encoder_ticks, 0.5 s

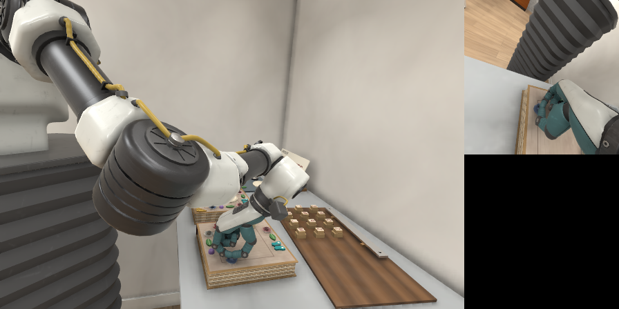R joints -11 57 102 91 -98 -107, 249 -399 44, 0 0 -100, -49 87 0, 0, tips 18 40 105, 19 50 106, 7 44 67, -10 40 60, -21 40 54. Torso joints 462. Base. Camera -144 -680 398, 78 59 -23, 61 -79 5
1927,2700,3212,3083,931,826,0,18,40,105,19,50,106,7,44,67,-10,40,60,-21,40,54,462,0,0,2048

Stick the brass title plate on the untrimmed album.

1879,2847,3280,3216,1017,861,35,14,13,114,15,83,115,6,44,74,-10,40,63,-21,39,57,462,0,0,2048
